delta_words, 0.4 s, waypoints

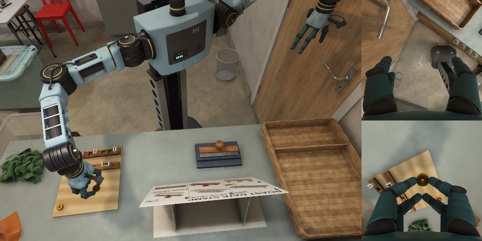R -354 717 264, -1 100 0, -30 -1 -96, 20, tips 19 -16 131, 19 20 131, -19 8 128, -19 -7 128. L 505 515 777, 0 100 0, -84 0 -55, 112, tips 19 66 131, 19 -66 131, -19 -66 131, -19 66 131. Base. Camera 863, -4 80 60, 100 5 0

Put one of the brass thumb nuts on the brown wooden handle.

R right 114 up 11 away 46 tipaway 1 ccw 30 close 15t500505498i500491497m500502500r500499500 L right 0 tipaway 0 B500500500
